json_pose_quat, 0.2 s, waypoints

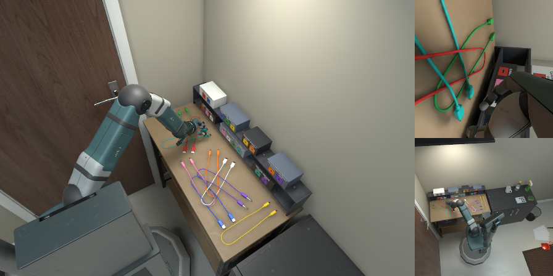R 288 -599 49, -29 -68 -67, 92 -39 0, 18, tips 15 24 124, 15 71 125, 6 43 75. Base. Camera -414 -138 977, 54 -36 -76, -53 -85 3
{"arm": {"position": [0.288, -0.599, 0.049], "rotation": [0.223, 0.761, 0.508, -0.337], "gripper": 0.018, "thumb": [0.015, 0.024, 0.124], "index": [0.015, 0.071, 0.125], "middle": [0.006, 0.043, 0.075]}, "base": [0.000, 0.000, 0.000]}

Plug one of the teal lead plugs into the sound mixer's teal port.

{"arm": {"position": [0.289, -0.600, 0.026], "rotation": [0.223, 0.765, 0.503, -0.334], "gripper": 0.019, "thumb": [0.016, 0.024, 0.125], "middle": [0.006, 0.043, 0.074]}, "base": [0.000, 0.000, 0.001]}
